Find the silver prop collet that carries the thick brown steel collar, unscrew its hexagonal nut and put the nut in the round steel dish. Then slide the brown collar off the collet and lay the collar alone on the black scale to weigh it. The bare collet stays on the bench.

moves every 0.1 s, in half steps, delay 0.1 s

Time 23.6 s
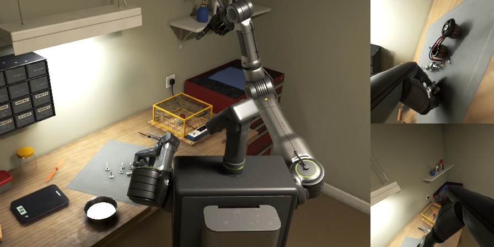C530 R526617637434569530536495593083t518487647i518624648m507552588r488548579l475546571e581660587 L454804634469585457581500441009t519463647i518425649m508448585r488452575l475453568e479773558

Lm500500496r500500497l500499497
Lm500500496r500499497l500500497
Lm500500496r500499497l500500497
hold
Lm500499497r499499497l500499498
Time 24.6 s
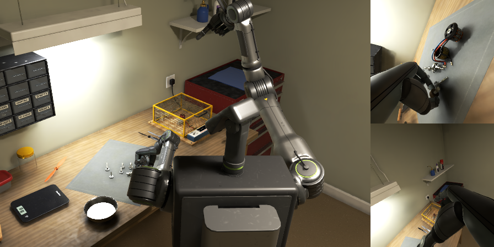C530 R526617637434569530536495593083t518487647i518624648m507552588r488548579l475546571e581660587 L456800635470586459581500441010t518463647i519425649m508447575r488449567l474451561e479773558

L534452507531508469500
L539462508534510466500
L542468511535510464500
L546474512536510463500
L550480513536510463500
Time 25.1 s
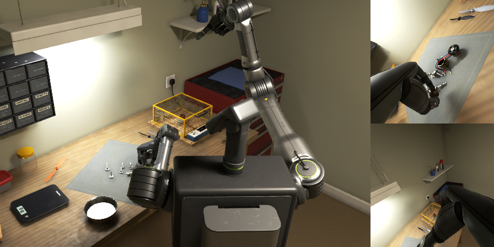C530 R526617636434569530536495593083t518487647i518624648m507552588r488548579l475546571e581660587 L462793637485596476577497437010t518463648i519425649m508446575r488449567l474450560e477775556

L552486514536510463500
L553490516536510463500
L553496513536510463500
L553500513538510461500
L553504513538510461500
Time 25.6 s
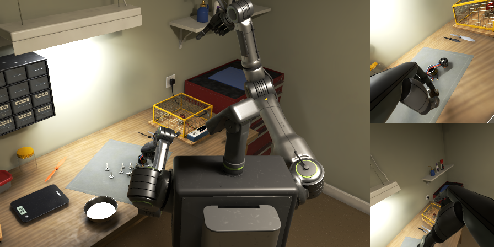C530 R526617637434569530536495593083t518487647i518624648m507552588r488548579l475546571e581660587 L474791642510599502571494430010t518463648i519425649m508446575r488449567l474450560e474780550

L550508513538510461500
L547512513538510461500
L543516512536510463500
L539520511538510461500
L533522508539510463500
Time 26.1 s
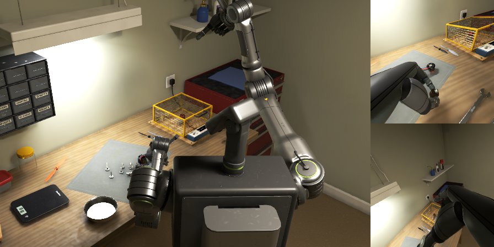C530 R526617637434569530536495593083t518487647i518624648m507552588r488548579l475546571e581660587 L484793646534591523565495424010t518463648i519425649m508446575r488449567l474450560e472787541

L526526504539510463500
L518528501539508463500
L511530499536508463500
L506522497527506473500
hold
